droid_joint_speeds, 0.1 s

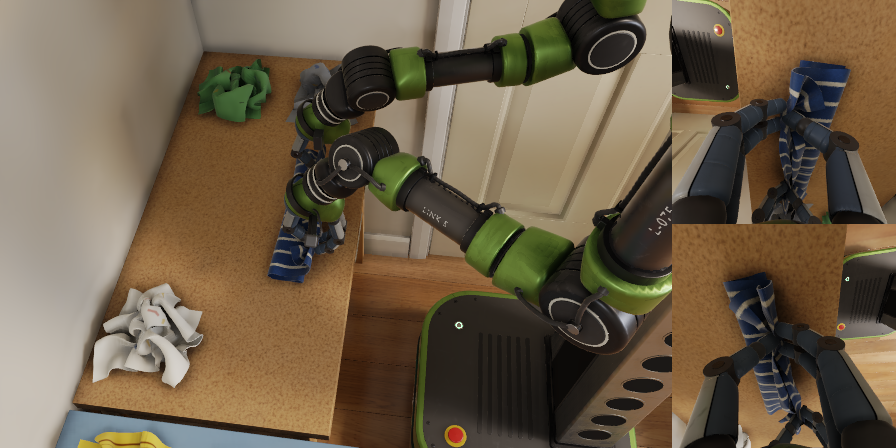R joints -16 -10 100 -16 -50 -156, 458 -137 808, 3 0 -100, -100 3 -3, 0, tips 0 -14 143, 12 0 145, -12 0 145. L joints -35 -4 94 -27 -57 -137, 448 19 809, 3 0 -100, 100 0 3, 0, tips 0 7 142, 12 -6 144, -12 -6 144. Torso joints 704. Base. Camera 310 586 1697, 10 -56 -82, -99 -14 -3

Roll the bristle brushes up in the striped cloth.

[0.00, -0.05, 0.05, 0.00, 0.00, 0.00, 1.00, 0.000, 0.000, 0.000, 0.000, 0.000, 0.000, 0.000, 0.000, 0.000, -0.02, 0.00, 0.00, -0.01, -0.01, 0.03, 1.00, 0.000, 0.000, 0.000, 0.000, 0.000, 0.000, 0.000, 0.000, 0.000, 0.000, 0.000, 0.000, 0.00]
